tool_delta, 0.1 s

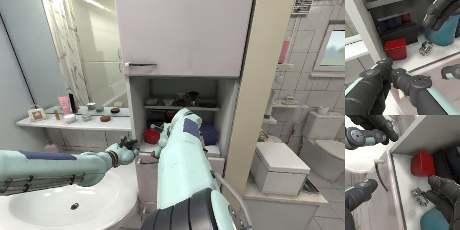R -65 409 610, -39 67 63, 34 -53 78, 94, tips 0 -59 177, 15 57 178, -15 57 178. L -166 427 598, 31 35 88, 92 14 -38, 0, tips 0 -23 171, 15 -29 192, -15 -29 192. Camera 515, 0 40 92, 100 0 0

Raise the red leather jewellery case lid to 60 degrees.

R501503505500501501501t500500500i500500500m500500500 L500500505501500500500t500481483i500509499m500509499
